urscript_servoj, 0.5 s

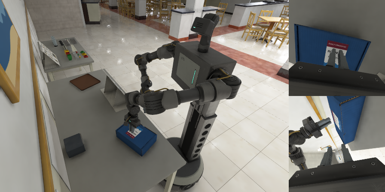R joints 48 51 -123 111 35 11 -41, 361 -124 920, 35 92 -19, -21 -12 -97, 30. L joints 85 -4 -118 79 -64 -5 25, 515 21 898, 9 5 -99, 50 -87 0, 10. Torso joints 855. Base. Camera 693 707 1764, -29 -73 -62, -94 34 3
servoj([0.8368, 0.8969, -2.1485, 1.9380, 0.6048, 0.1973, -0.7132]) # right
rq_move(186) # right
servoj([1.4862, -0.0688, -2.0657, 1.3834, -1.1184, -0.0959, 0.4288]) # left
rq_move(232) # left
set_torso([0.855])
set_base([0.000, 0.000, 0.0000])

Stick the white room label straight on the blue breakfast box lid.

servoj([0.8340, 0.8951, -2.1483, 1.9360, 0.6061, 0.1971, -0.7146]) # right
servoj([1.6074, 0.0254, -1.9619, 1.7217, -1.2460, -0.1057, 0.6418]) # left
rq_move(162) # left
